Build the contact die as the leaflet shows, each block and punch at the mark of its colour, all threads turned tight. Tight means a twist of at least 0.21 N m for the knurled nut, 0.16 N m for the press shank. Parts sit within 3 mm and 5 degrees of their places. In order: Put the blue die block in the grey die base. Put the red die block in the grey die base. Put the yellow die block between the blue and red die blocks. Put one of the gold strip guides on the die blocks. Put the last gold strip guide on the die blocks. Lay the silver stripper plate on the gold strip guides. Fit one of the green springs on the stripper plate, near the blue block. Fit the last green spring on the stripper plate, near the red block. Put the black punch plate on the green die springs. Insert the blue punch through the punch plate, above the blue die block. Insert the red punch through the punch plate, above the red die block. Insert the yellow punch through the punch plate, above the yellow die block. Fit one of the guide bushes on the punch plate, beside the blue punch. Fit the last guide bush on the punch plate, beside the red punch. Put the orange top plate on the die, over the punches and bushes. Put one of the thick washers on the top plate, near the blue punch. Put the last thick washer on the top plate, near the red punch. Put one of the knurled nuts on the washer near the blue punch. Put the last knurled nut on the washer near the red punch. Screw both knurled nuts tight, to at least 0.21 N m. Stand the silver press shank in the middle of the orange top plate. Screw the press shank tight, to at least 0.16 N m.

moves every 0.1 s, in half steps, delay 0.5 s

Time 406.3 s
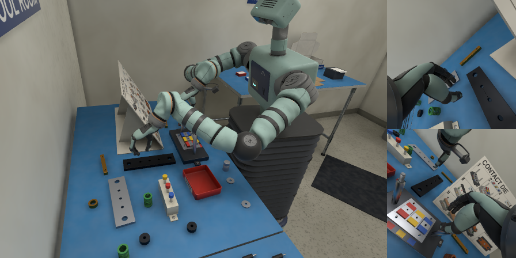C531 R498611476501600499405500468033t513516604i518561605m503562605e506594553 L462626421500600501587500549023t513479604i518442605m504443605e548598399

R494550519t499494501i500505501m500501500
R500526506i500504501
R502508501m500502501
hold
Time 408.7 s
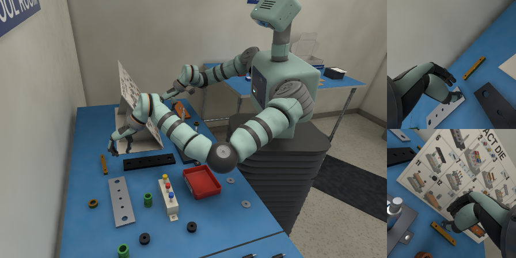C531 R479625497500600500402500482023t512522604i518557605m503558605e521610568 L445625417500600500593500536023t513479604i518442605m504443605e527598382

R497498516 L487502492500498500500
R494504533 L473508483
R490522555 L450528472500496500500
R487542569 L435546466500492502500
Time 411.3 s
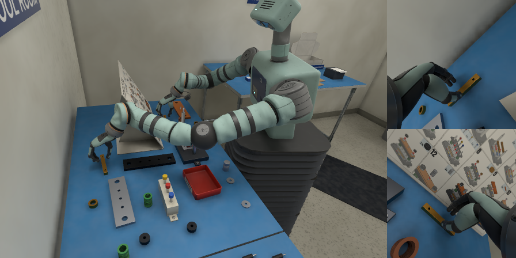C531 R475639512500600500402500482023t512522604i518557605m503558605e533615579 L424639425500600500591500541023t513479604i518442605m504443605e516596406

R502496498
hold
Lt500497500i500502500m500502500
Lt500495500i500505500m500504500
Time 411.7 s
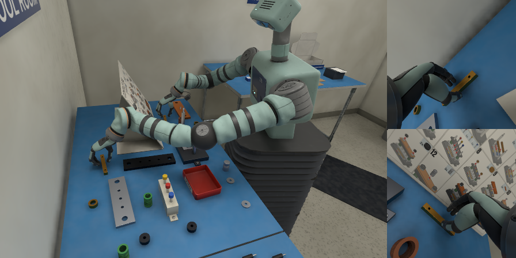C531 R475639512500600500402500482023t512522604i518557605m503558605e533615579 L424645425500600500591500541023t513479604i518442605m504443605e516597408

Lm500504500
Lt500496500i500505500m500504500
Lt500497500i500505500m500504500
Lt500497500i500505500m500504500
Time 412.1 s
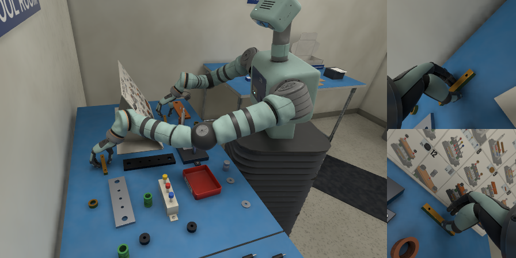C531 R475639512500600500402500482023t512522604i518557605m503558605e533615579 L424646425500600500591500541023t513479604i518442605m504443605e516598408

Lt500501500i500501500m500505500
Lt500495498i500504498m500501499
L504496499t501485495i500510496m500504498
Lt503475490i499515494m500506497
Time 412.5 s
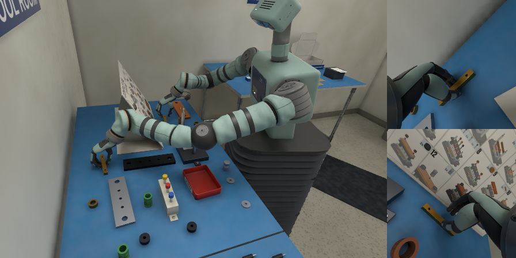C531 R475639512500600500402500482023t512522604i518557605m503558605e533615579 L424646425500600500591500541013t513474604i518448605m504447605e516598408

Lt503474489i499516493m500507496
Lm500508496
Li499517493
hold
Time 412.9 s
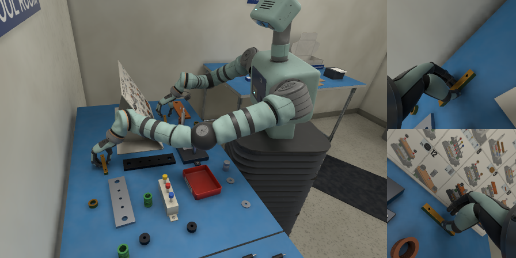C531 R475639512500600500402500482023t512522604i518557605m503558605e533615579 L424646425500600500591500541011t513473604i518450605m504450605e516598408

hold
L504482501
L504468499
L505456497
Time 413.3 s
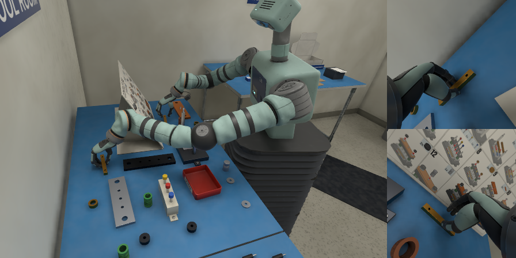C531 R475639512500600500402500482023t512522604i518557605m503558605e533615579 L424646425500600500591500541008t513471604i519451605m503450605e516598408

L506450491
L512464468e504488468
L520482445
L525490429
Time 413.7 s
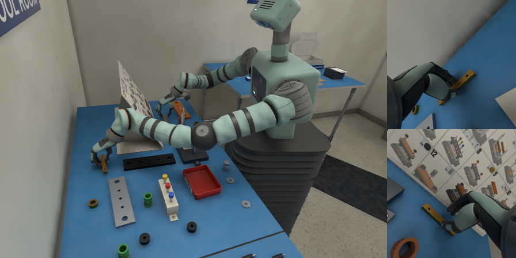C531 R475639512500600500402500482023t512522604i518557605m503558605e533615579 L424644425500600500591500541008t513471604i518451605m503450605e516597408

L531488433
L545474466
L562460505500502500500
L584464538500504500500
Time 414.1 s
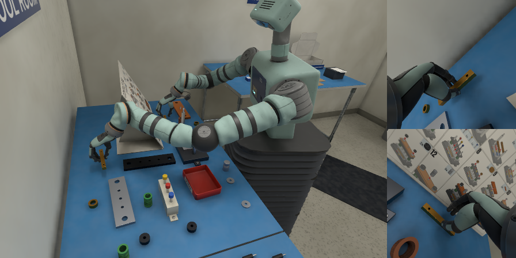C531 R475639512500600500402500482023t512522604i518557605m503558605e533615579 L426637420500600500591500541008t513471604i518451605m503450605e516595403

L603476558e534524468
L614488566500504498500e531526475
L618494567
L618498567500504498500
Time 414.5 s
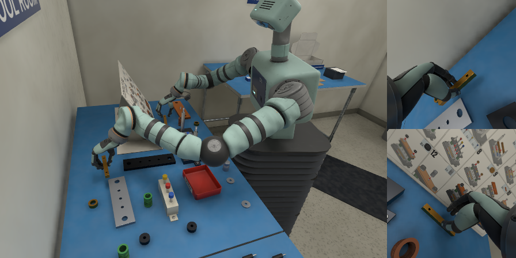C531 R475639512500600500402500482023t512522604i518557605m503558605e533615579 L434633410500600500591500541008t513471604i518451605m503450605e522598390

L615498568500504498500
L610498573501504496500
L603496580501504496500
L589494592500504498500e461480533
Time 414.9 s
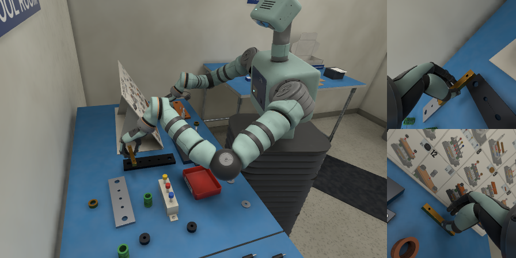C531 R475639512500600500402500482023t512522604i518557605m503558605e533615579 L456629422499600500592501538008t513471604i518451605m503450605e531603381

L575496601500504498500e430432538
L558496592e425414545
L543498573500502498500e438424549
L526504546e465456536
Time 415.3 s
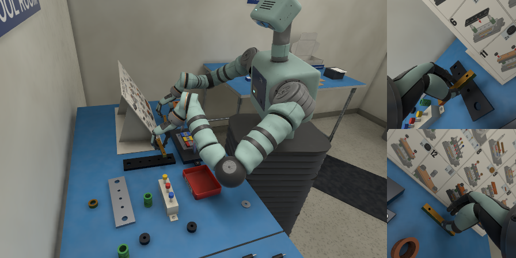C531 R475639512500600500402500482023t512522604i518557605m503558605e533615579 L480630437499600500593501536008t513471604i518451605m503450605e535610381

L514510523e486486520
L506506509e494496509
Le498494502
hold
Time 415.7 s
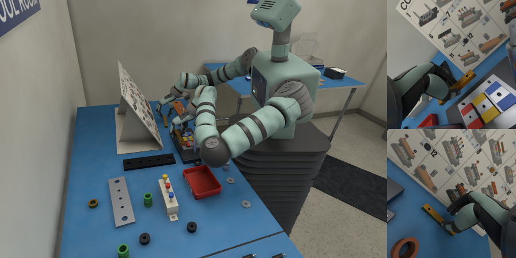C531 R475639512500600500402500482023t512522604i518557605m503558605e533615579 L495630456499600500594501533008t513471604i518451605m503450605e523599389

L502496498
hold
hold
L502496502e495494503
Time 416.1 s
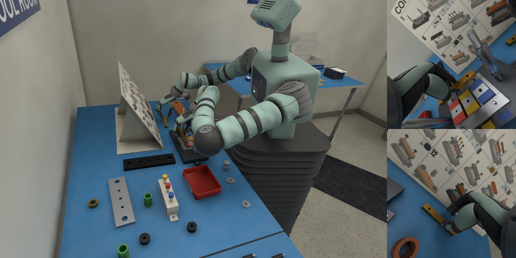C531 R475639512500600500402500482023t512522604i518557605m503558605e533615579 L497632461500600500594500533008t513471604i518451605m503450605e518592394

L502498502500498500500e493486503
L502502502502496500500e495488503
L502504502502496500500e498494502
L502510500e502506500
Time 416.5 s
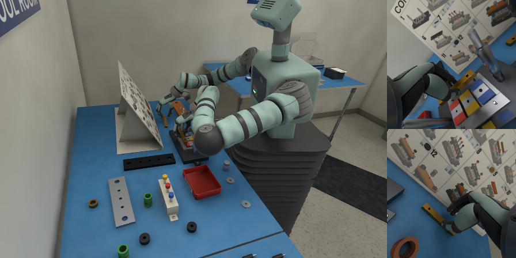C531 R475639512500600500402500482023t512522604i518557605m503558605e533615579 L497632461500600500594500533008t513471604i518451605m503450605e518592394

L502512500
L504510499
L502506498
L502502500
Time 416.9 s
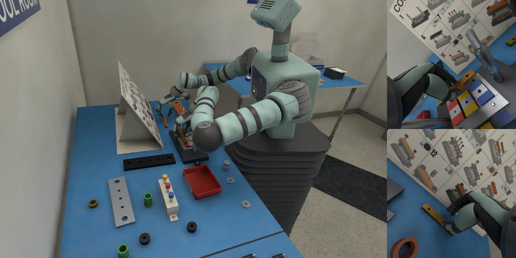C531 R475639512500600500402500482023t512522604i518557605m503558605e533615579 L497633462500600501594500535008t513471604i518451605m503450605e517589395

hold
hold
R502506500500502500500
R502516498 Lt504476489i498518492
